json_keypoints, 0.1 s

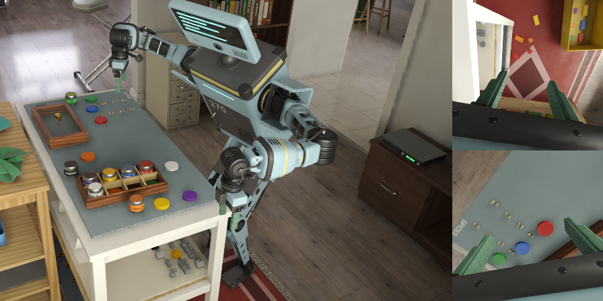R 333 -421 181, 0 -1 -100, 73 69 -1, 110. L 549 435 117, -1 0 -100, 32 95 0, 62. Base. Camera 1422 1152 1072, -64 -55 -53, -69 71 9
{"right": {"points": [333.4, -419.7, 300.9, 285.6, -465.1, 181.4, 380.3, -376.0, 180.4]}, "left": {"points": [550.0, 435.1, 236.8, 562.4, 473.7, 116.6, 536.3, 395.6, 117.0]}, "base": [0.0, 0.0, 0.000]}

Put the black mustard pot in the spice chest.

{"right": {"points": [332.8, -419.6, 301.1, 285.1, -465.0, 181.6, 379.8, -375.9, 180.6]}, "left": {"points": [549.7, 435.2, 236.9, 562.3, 473.6, 116.7, 536.2, 395.5, 117.2]}, "base": [8.3, 17.6, 0.107]}
